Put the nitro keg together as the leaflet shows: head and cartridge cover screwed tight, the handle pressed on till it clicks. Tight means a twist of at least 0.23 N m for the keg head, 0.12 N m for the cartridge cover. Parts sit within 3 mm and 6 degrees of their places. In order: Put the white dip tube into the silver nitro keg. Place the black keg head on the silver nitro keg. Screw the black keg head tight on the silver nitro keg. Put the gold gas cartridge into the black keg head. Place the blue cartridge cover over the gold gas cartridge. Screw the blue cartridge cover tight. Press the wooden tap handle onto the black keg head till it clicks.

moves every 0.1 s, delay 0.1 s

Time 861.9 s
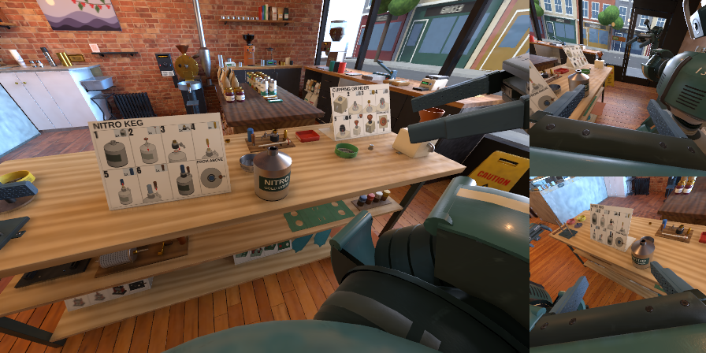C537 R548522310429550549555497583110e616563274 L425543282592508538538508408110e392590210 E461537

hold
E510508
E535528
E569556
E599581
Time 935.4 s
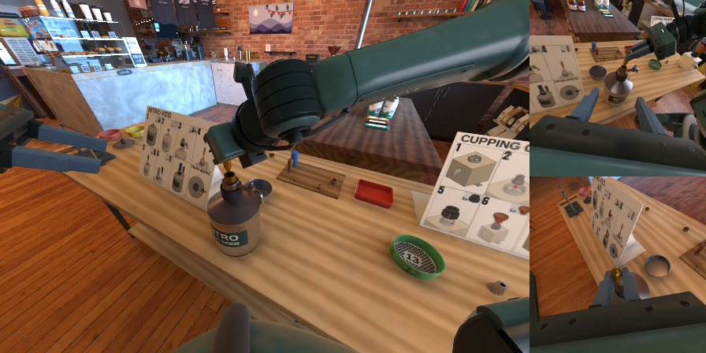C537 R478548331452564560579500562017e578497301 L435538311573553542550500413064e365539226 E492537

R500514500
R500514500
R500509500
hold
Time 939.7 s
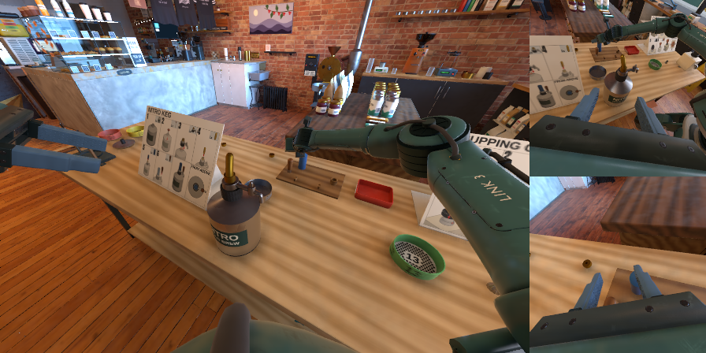C537 R532592422503559581600500496056e569536318 L435538311573553542550500413064e365539226 E492537

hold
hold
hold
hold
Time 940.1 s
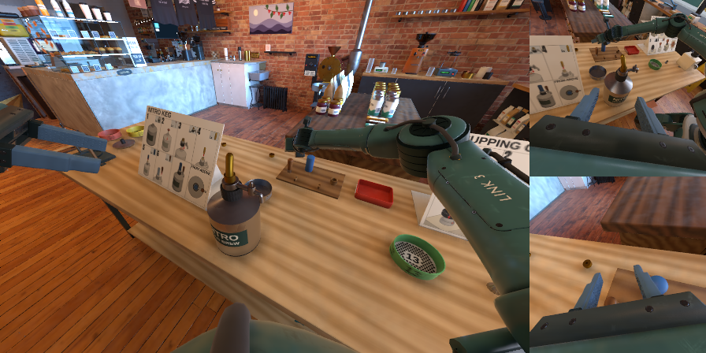C537 R532592422503559581600500496056e569536318 L435538311573553542550500413064e365539226 E492537

R509500494
R518500488
R527500483e530489491
R528501482e533494489
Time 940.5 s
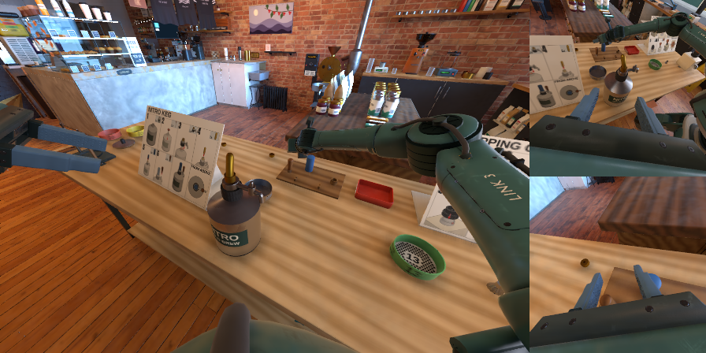C537 R535592420503559581600500496056e574535317 L435538311573553542550500413064e365539226 E492537

R526500483e534499487
R522500486e528503489
R513500492499500500500
hold
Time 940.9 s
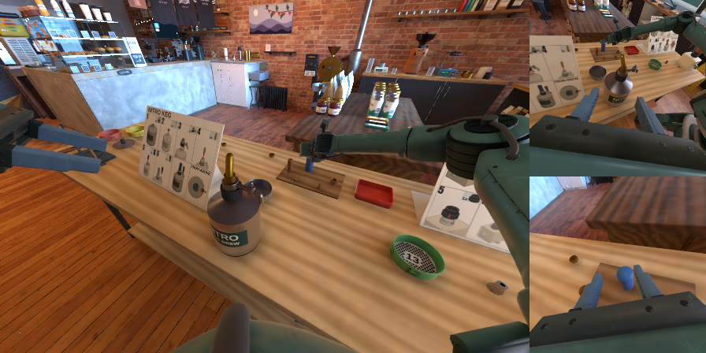C537 R546592413503558581600500496056e587534313 L435538311573553542550500413064e365539226 E492537

R499500500
hold
hold
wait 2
R501506503
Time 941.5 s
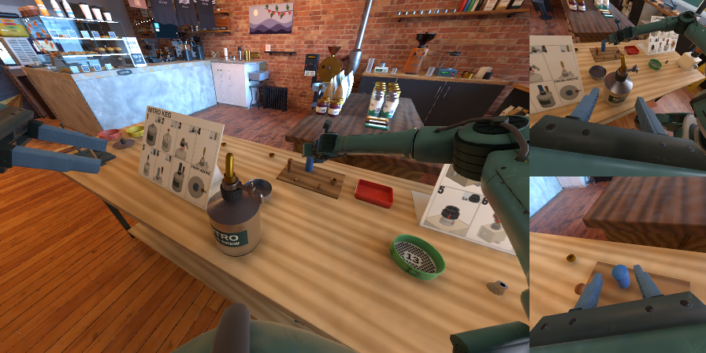C537 R547592412503559581600500496056e588534312 L435538311573553542550500413064e365539226 E492537

R501511506501499501500
R501515508
R501513508
R500513507
